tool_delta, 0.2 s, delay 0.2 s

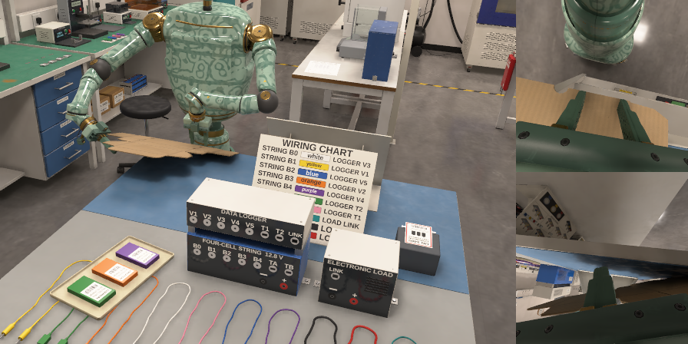R -508 845 1741, 74 54 -39, 24 33 91, 0. L -204 892 1957, 4 98 17, 96 1 -27, 50. Base. Camera 893, 2 46 89, 100 -5 0

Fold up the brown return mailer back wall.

R473501541500500501500 L500500499500500500500 B500500500
